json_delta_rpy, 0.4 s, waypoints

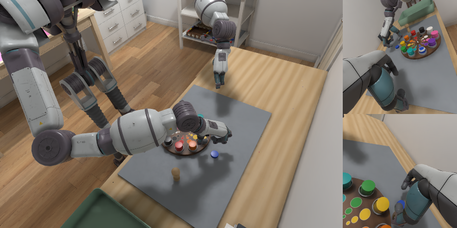R 748 -14 64, 0 0 -100, 78 62 0, 28, tips 24 24 133, 25 92 135, 9 54 92. L 614 285 118, 0 -1 -100, -51 86 0, 28, tips 25 -25 133, 25 -91 135, 9 -54 93. Base. Camera 930 -486 846, -42 50 -76, 82 56 -8

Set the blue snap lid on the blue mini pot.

{"right": {"position": {"x": 24.9, "y": -23.2, "z": -48.7}, "rotation": {"roll": 0.0, "pitch": 0.0, "yaw": 1.5}, "thumb": {"thumb_x": 0.1, "thumb_y": 0.1, "thumb_z": -0.1}, "index": {"index_x": -0.3, "index_y": 0.6, "index_z": -0.2}, "middle": {"middle_x": 0.0, "middle_y": 0.0, "middle_z": 0.2}}, "left": {"position": {"x": -0.1, "y": 0.5, "z": 0.3}, "grip": 0.24, "thumb": {"thumb_x": 0.1, "thumb_y": 0.4, "thumb_z": -0.1}, "index": {"index_x": -0.1, "index_y": -0.5, "index_z": -0.5}, "middle": {"middle_x": 0.0, "middle_y": 0.0, "middle_z": -0.3}}, "base": {"forward": -0.2, "left": -0.4, "turn_left": 0.0}}
